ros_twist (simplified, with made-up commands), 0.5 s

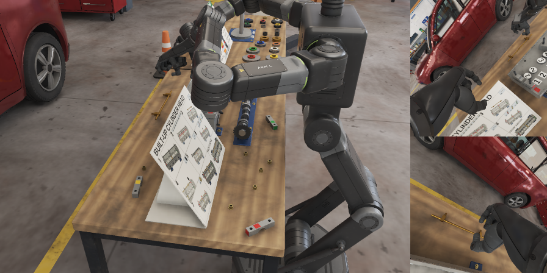R 604 -300 157, -1 0 -100, 99 -11 -1, 16, tips 17 25 107, 17 68 108, 7 43 75, -10 40 66, -21 39 60. L 438 61 337, 0 0 -100, -96 30 0, 25, tips 14 -20 124, 21 -75 125, 6 -45 63, -10 -43 56, -22 -42 51. Base. Camera 151 1212 860, 16 -82 -55, -98 -18 -1

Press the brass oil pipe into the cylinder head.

right_twist: {linear: {x: 0.063, y: -0.022, z: -0.196}, angular: {x: -0.01, y: 0.00, z: 0.18}}
right_gripper: {position: 0.009}
right_thumb: {thumb_x: 0.000, thumb_y: 0.001, thumb_z: -0.001}
right_index: {index_x: 0.002, index_y: -0.008, index_z: 0.000}
right_middle: {middle_x: 0.000, middle_y: 0.000, middle_z: 0.000}
right_ring: {ring_x: 0.000, ring_y: 0.000, ring_z: 0.000}
right_little: {little_x: 0.000, little_y: 0.000, little_z: 0.000}
left_twist: {linear: {x: 0.000, y: 0.000, z: 0.000}, angular: {x: 0.00, y: 0.00, z: 0.00}}
left_gripper: {position: 0.025}
left_thumb: {thumb_x: 0.000, thumb_y: 0.000, thumb_z: 0.000}
left_index: {index_x: 0.000, index_y: 0.000, index_z: 0.000}
left_middle: {middle_x: 0.000, middle_y: 0.000, middle_z: 0.000}
left_ring: {ring_x: 0.000, ring_y: 0.000, ring_z: 0.000}
left_little: {little_x: 0.000, little_y: 0.000, little_z: 0.000}
cmd_vel: {linear: {x: 0.000, y: 0.000}, angular: {z: 0.000}}
